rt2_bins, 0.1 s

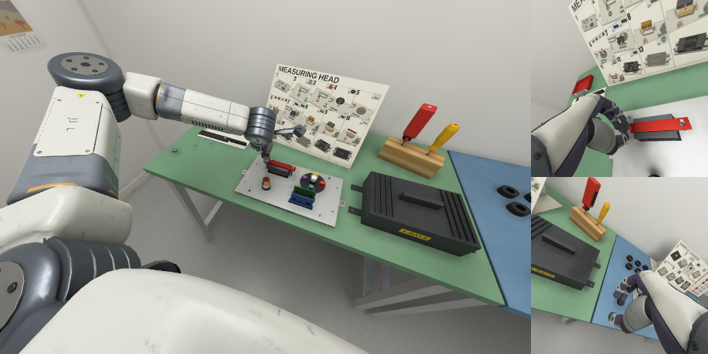R 394 -455 188, 0 0 -100, 98 -21 0, 28, tips 15 26 125, 24 68 125, 7 68 125, -10 40 66, -21 40 60. L 557 214 71, 0 0 -100, -91 -40 0, 15, tips 15 -31 124, 24 -65 126, 6 -57 125, -10 -40 61, -21 -40 55. Base. Head 23 49. Camera 121 31 507, 60 26 -76, 39 -92 0

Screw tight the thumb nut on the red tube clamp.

0 128 128 128 128 128 128 182 128 128 128 128 128 128 128 128 128 128 128 128 128 128 128 128 128 128 129 127 114 255 128 128 128 128 129 127 128 128 128 128 128 127 128 128 128 128 128 128 128 128
